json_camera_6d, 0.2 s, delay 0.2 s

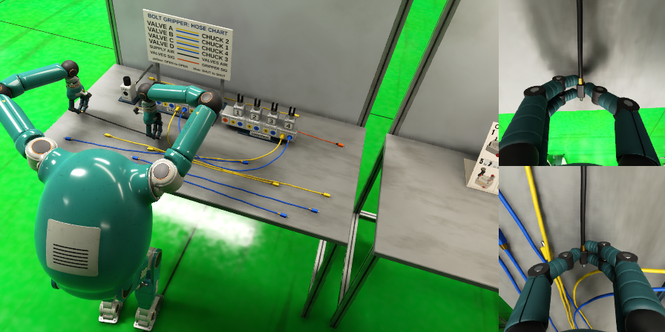R -425 -138 1815, -2 70 71, 31 -67 67, 5, tips 0 -9 145, 12 12 146, -12 14 147. L -795 -262 1894, -13 65 75, -41 65 -64, 6, tips 0 11 143, 12 -12 145, -12 -13 145. Base. Camera 1293, 8 -68 -73
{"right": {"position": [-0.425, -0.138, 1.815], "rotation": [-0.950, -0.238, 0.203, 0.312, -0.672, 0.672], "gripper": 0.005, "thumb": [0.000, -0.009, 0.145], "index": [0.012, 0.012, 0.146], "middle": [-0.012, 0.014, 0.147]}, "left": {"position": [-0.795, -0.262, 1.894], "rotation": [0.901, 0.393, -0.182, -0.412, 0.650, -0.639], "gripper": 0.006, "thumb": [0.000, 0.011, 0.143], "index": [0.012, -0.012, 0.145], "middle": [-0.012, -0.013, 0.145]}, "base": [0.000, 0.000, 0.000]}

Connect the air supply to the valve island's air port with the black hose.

{"right": {"position": [-0.423, -0.187, 1.772], "rotation": [-0.999, -0.048, -0.014, 0.027, -0.752, 0.659], "gripper": 0.000, "thumb": [0.000, 0.011, 0.134], "index": [0.012, -0.004, 0.140], "middle": [-0.012, -0.004, 0.140]}, "left": {"position": [-0.784, -0.306, 1.850], "rotation": [0.764, 0.534, -0.363, -0.641, 0.559, -0.526], "gripper": 0.000, "thumb": [0.000, 0.002, 0.139], "index": [0.012, -0.004, 0.142], "middle": [-0.012, -0.004, 0.142]}, "base": [0.000, 0.000, 0.000]}
